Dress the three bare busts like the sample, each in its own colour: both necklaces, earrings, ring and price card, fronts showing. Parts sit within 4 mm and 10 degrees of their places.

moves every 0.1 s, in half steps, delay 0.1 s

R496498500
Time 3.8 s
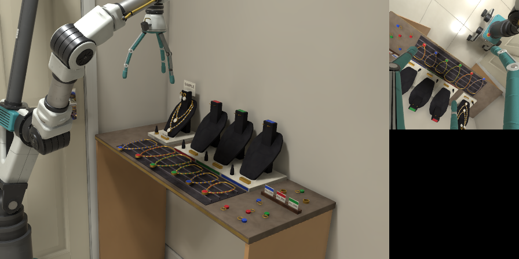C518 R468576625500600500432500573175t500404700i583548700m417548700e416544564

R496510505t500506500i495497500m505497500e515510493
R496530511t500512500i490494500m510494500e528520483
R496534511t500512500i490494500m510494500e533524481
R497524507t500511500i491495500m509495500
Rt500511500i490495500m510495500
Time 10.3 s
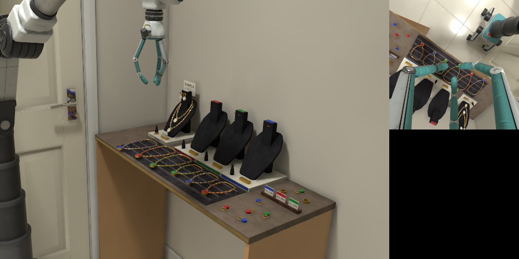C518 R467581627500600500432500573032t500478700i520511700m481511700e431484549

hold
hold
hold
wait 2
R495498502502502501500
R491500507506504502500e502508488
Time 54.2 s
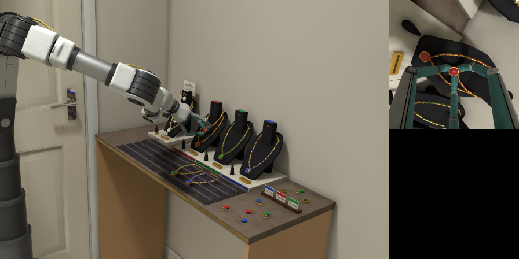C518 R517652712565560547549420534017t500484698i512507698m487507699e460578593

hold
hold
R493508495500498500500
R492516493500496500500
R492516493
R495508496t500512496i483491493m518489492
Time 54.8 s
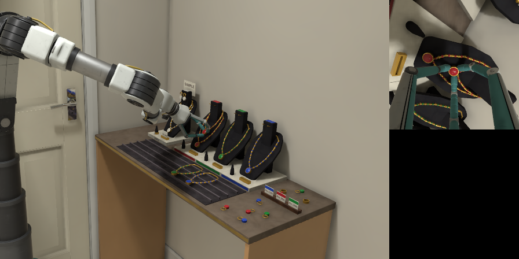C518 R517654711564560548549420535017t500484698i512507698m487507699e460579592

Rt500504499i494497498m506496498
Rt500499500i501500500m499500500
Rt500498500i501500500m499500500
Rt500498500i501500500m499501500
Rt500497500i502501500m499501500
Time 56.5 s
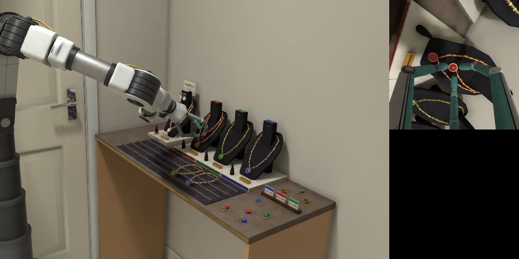C518 R512651707562563547551422536028t500478699i517510699m483510699e461577587

R456490402474500535500t500499500e513430439
R453498377469500542500t500499500i501501500e508426428
R451504364466498545500
R451506359464498548500
R451510359462500548500
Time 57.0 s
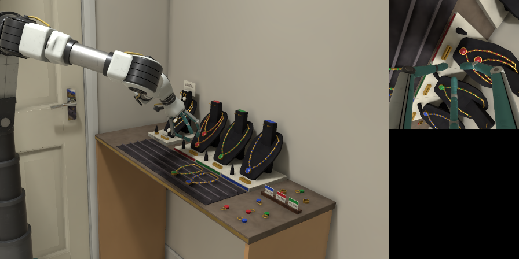C518 R502651685544583533568445549031t500478699i519511699m481511699e463563574

R450510361462500548500
R451514364465500547500
R456526374468500544500e493474467
R464540392472500539500e496490483
R475554426479500526500e500502500
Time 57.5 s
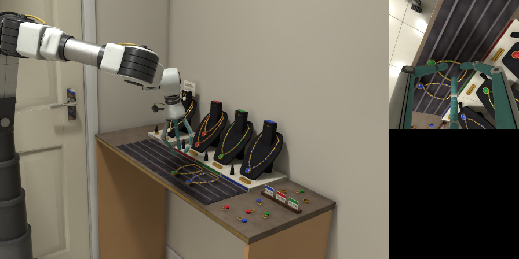C518 R491656653512599510580484558031t500478699i519512699m481511699e461555561

R485556462488500515500e502516511
R491542484493500506500
hold
R496504499
hold
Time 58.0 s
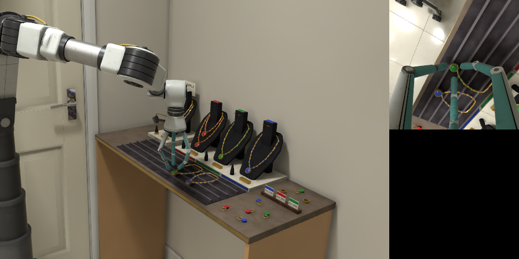C518 R487666642500600500581500559031t500478699i519512699m481511699e461556562

hold
hold
hold
R500498500
hold
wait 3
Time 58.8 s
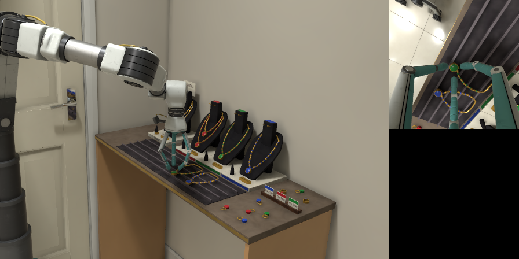C518 R487666642500600500581500559031t500478699i519512699m481511699e461556562

R496510500
R496524500501498498500
R496532500
R496530499
R496520499
hold
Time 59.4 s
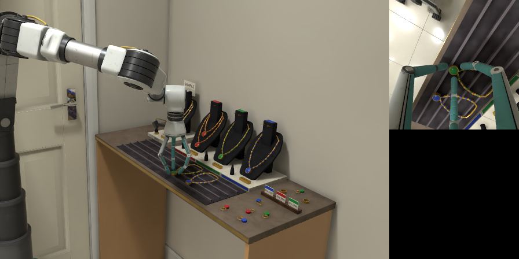C518 R487671643500600500580500560031t500478699i519512699m481511699e461558563

hold
hold
Rt500502500i499499500m502499500
Rt500508500i494496500m507496500
Rt500501500i499499500m502499500
Rt500507498i491494497m509495497
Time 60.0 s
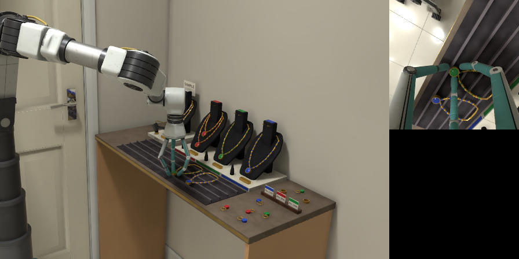C518 R487672642500600500580500560023t500482699i516509699m485509699e461559564

Rt500508497i489494496m511494496
Rt500511497i488493496m512493496
Rt500510497i487493496m512493496
Rt500511497i486492495m513492495
R497494501t500511497i485491495m515491495
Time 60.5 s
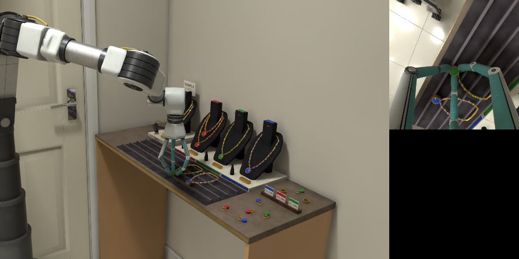C518 R487672642500600500580500560018t500484698i514508698m487507698e461559563

R497476501t500513496i484490494m516491494
R497458501i482489493m518490493
R496460500t500515495i481488492m519489492
Ri480488492m520488492
Rt500517494i478487491m521488491
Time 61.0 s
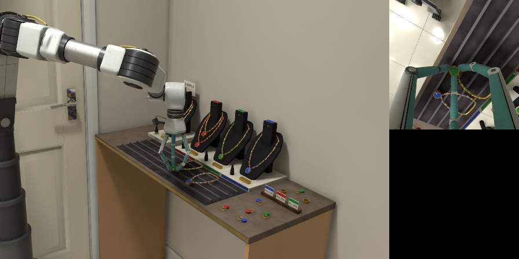C518 R487667642500600501580499560017t500485698i513508698m488507698e461557562

hold
hold
R507472505506500490500
R518450513514500480500
R545428528523498468500
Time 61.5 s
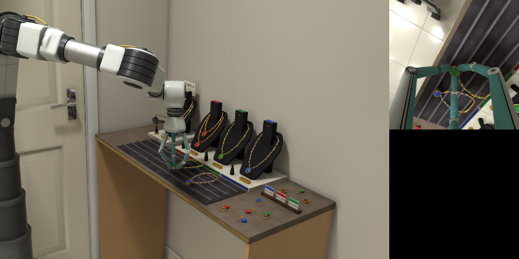C518 R488665643503600502580496560017t500485698i513508698m488507698e461557561

R567422543530498460500
R587420557535498453500e489486468
R596422562536498452500e491492477
R599422566536498452500
R599424566534498451500i478486490m522488490
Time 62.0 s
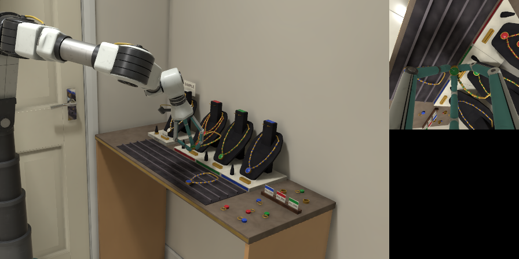C518 R507648655533591525572459556017t500485698i513508698m488507698e458554554

R599432566532498456500
R597444567527498463500
R596464569518498475500
R590488567511498483500
R575514556509500486500
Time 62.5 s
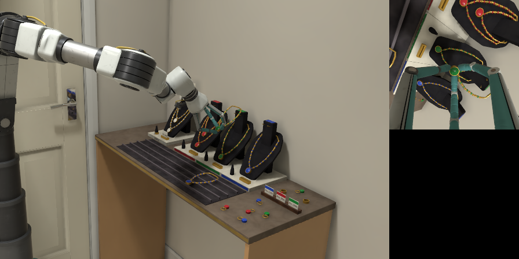C518 R530635671555573542557431546017t500485698i513508698m488507698e459557557

R555538542509500486500e509538550
R533556525510500485500
R515568512510500485500
R504572506509500486500
R499566502509500486500
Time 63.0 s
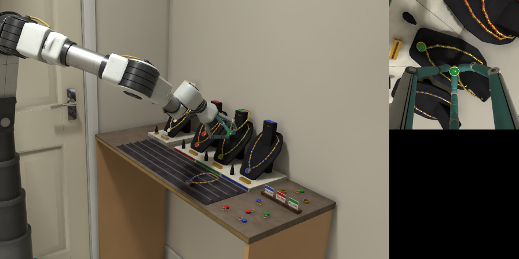C518 R541645679561564546550423541017t500485698i513508698m488507698e461566567

R497542501
R496520500504500495500
hold
hold
hold
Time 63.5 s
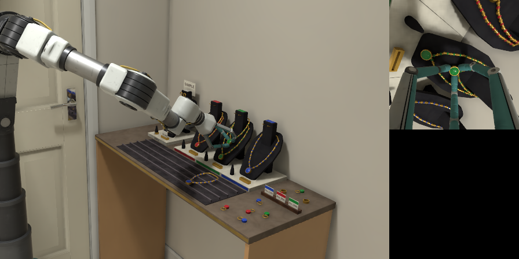C518 R542653679564559548546420538017t500485698i513508698m488507698e458575568

hold
hold
R496496499
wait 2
R493506495503498499500
R490516492504498500500
R490516492
Rt500512496i483489493m516490493
Rt500504499i494496498m506497498
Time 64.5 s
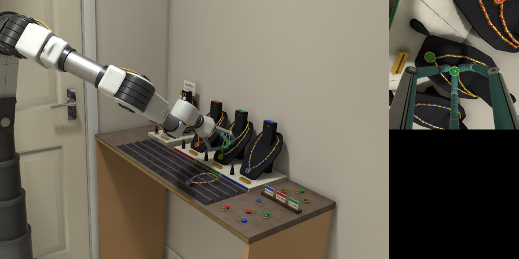C518 R541655678564559550546419537017t500485698i513508698m488507698e457576567

Rt500499500i501500500m499500500
Rt500499500i501501500m499501500
Rt500498500i501501500m499501500
Rt500498500i501501500m498501500
Rt500497500i502501500
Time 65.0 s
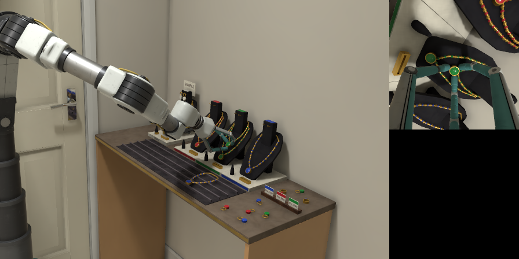C518 R540655678564559550546419537021t500483698i516509699m486509699e457577567

Ri501501500
hold
hold
R482482487499500502500
R466468476499500504500
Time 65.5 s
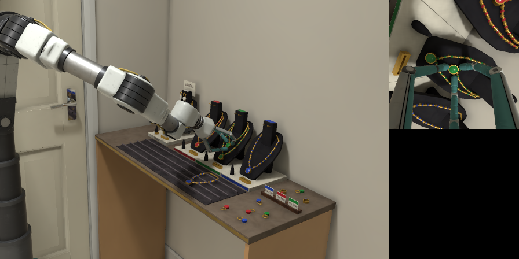C518 R540655678564559550546419537025t500480698i517510699m485509699e457577567

R457460466495500509500i501500500m498501500e505450459
R457466462488500515500t500499500i502500500m497502500
R454478446480500524500t500498501
R445492425474502535500i502501500m498501500
R436500405468502544500i501501501m499500501
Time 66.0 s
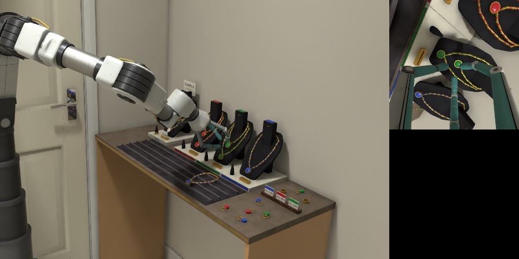C518 R532650669557569545554427543030t500479699i519510699m482511699e458567559

R427506393464502548500
R424508390464502550500
R422512389461502551500
R422512389461502551500e496466483
R426516390461502551500e498474493
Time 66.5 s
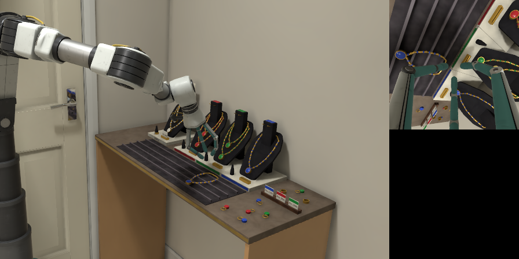C518 R515654644529593523574463556031t500478699i520511700m481511700e456555550

R435526402465502547500e504484506
R445538419471502538500
R463548445479500526500
R480550469488500515500
R490536488
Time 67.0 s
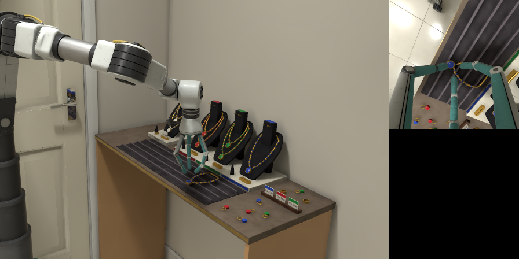C518 R502662624501600502580498560031t500478699i520511700m481511700e457552550

Rm499500500
hold
hold
hold
R498510499
R498524499498500499500
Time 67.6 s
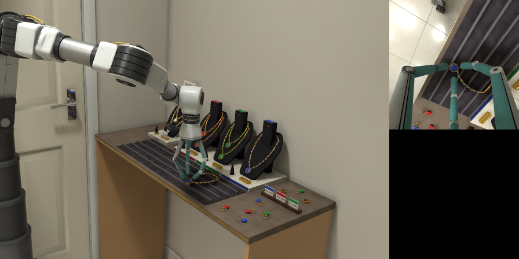C518 R501666623500600500580500560032t500478699i520511700m480511700e457553552

R498532499
R497530501
R496520500
hold
hold
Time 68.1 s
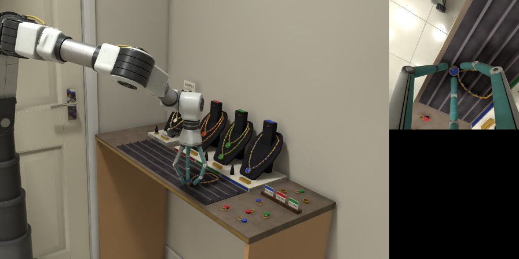C518 R501672623500600500580500560032t500478699i520511700m480511700e458555554

hold
Rt500502501i497498500m503498500
Rt500508501i495497500m505497500
Rt500505500i495497500m505497500
Rt500507500i495497500m505497500
Rt500504499i498499499m502499499
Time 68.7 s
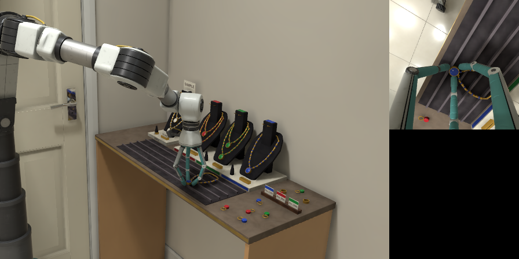C518 R501672623500600500580500560022t500483700i515509700m484509700e458555554

Rt500510497i490494496m510494496
Rt500511496i489494495m512494495
Rt500513496i487492495m514493495
R497494501t500513496i486492495m514492495
R497476501t500514495i484491494m516491494
R497460501t500515495i483490494m517489494
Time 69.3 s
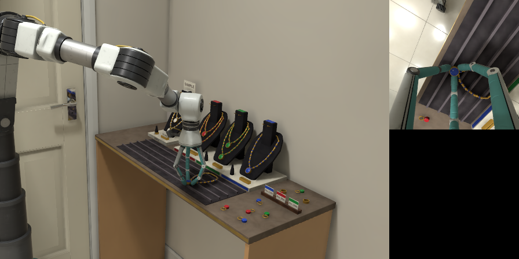C518 R501672623500600500580500560018t500486700i513508699m486508699e458555554

R498462499t500515495i482489493m518488493
Rt500516495i480488492m520487492
R496490499t500517494i479487491m521486490
Rt500518494i478486491m523485490
Rt500519493i477486490m524484489
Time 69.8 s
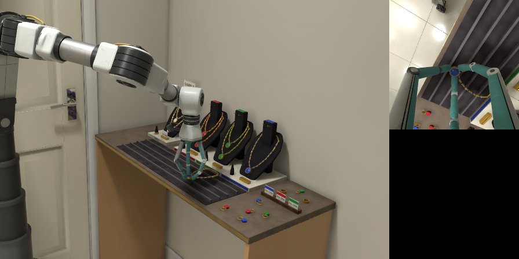C518 R501667623500600500580500560017t500486699i513508699m487509699e458554553

R497492501501500498500i476486489m525484489
R506476502505500491500
R518456505513502483500
R545438506521502472500
R569430511527502463500
R592428516531502458500
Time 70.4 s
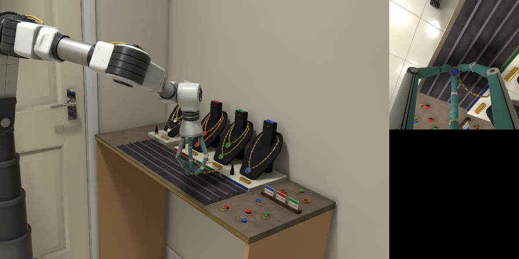C518 R505661624508599506580490559017t500487699i513508699m487509699e455552547

R605430523532502456500
R611430523532502456500
R613432524532502456500
R613434524532502456500
R610438527530502460500
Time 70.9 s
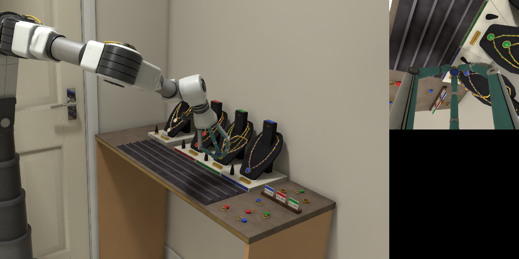C518 R530646630538588527572453551017t500487699i513508699m487509699e451551540

R600450534523500468500e513506522
R591464543517500477500e523508541
R585484552511500483500
R580502554509500488500
R561526547509500488500
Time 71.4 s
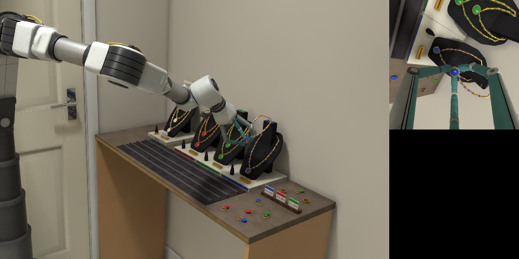C518 R554635639556572541560431540017t500487699i513508699m487509699e454553546

R543542534509500488500
R521560519509500486500
R507564509509500486500
R500566504509500486500
R497560501509500488500
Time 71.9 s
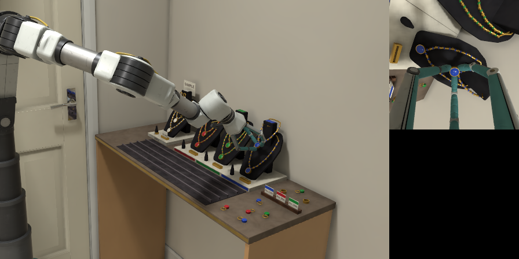C518 R565645647562564545554424536017t500487699i513508699m487509699e457563556

R496540499505500491500i476486489m525483488
R496518499
hold
R497496501501500498500
hold
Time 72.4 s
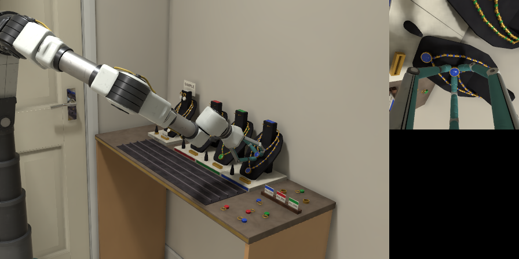C518 R565653647565559547549420533017t500486699i512508699m486508699e454573556

hold
R493506497
R489516496
R489516496500498500500
Rt500514495i482490493m519488492
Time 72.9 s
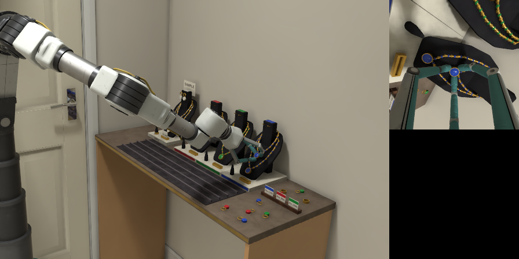C518 R564654647565559548549419533017t500486699i512508699m486508699e454575556

Rt500504499i494496498m507496498
Rt500499500i501500500m499500500
Rt500498500i501500500m499500500
Rt500498500i501500500m499500500
Rt500497500i501500499m498500499
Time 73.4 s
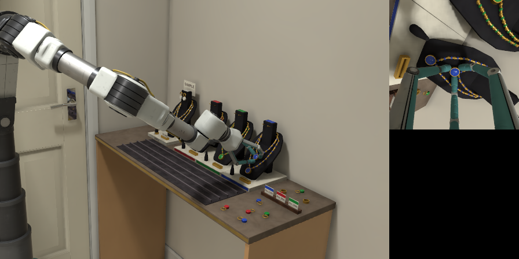C518 R564655646565559548549419533020t500485699i514510700m485510700e454576556

Rt500493501i505502500m495502500
Rt500491501i505502500
Rt500491501m498501500
Rt500492501i501500500
hold
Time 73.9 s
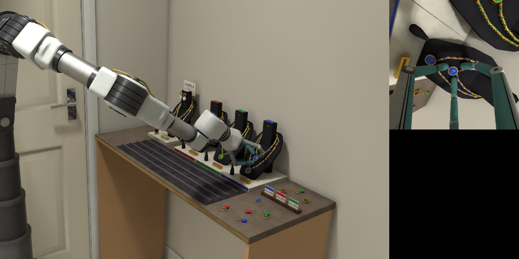C518 R564655647565559548549419533032t500478699i519512699m480511700e454576556

Rt500495501
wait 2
R482486491
R470476482
R472474483t500501500
R483482489t500504500
hold
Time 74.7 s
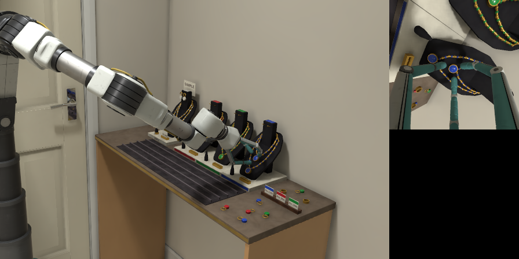C518 R561653644565559548549419533035t500473700i519511699m481511699e452573552

hold
hold
R474484490492500510500t500503500i498499500m502499500
R447476482483500523500t500504499i496497499m504497499
R412480473471502538500t500510497i488493496m512493496e516404480
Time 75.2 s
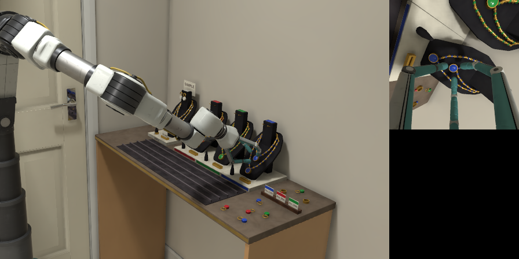C518 R559652644564560548550420534031t500478700i519511699m481511699e453571551

R380500471463502552500t500502499i498499499m502499499e512424490
R357516475458500559500t500507498i493496498m508496498e512448502
R349522481457498563500t500496502i506503503m494503503
R348524483455498562500
R350524483457498561500
